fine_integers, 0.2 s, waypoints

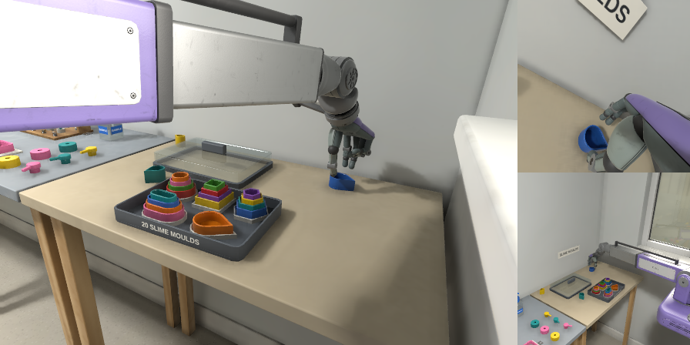R 854 -174 50, 0 0 -100, 97 -23 0, 54, tips 15 13 122, 24 82 123, 7 82 123, -9 31 78, -18 32 70. Base. Camera 182 -325 293, 82 44 -37, 49 -87 3
85412,-17432,5018,24633,19448,-14,5446,1473,1284,12184,2353,8228,12288,682,8232,12277,-887,3123,7817,-1825,3218,6994,0,0,0

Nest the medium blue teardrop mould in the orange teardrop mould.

85407,-17373,4303,24637,19441,-8,5405,1475,1261,12183,2333,8176,12284,631,8137,12277,-890,3104,7752,-1795,3228,7080,2,0,1
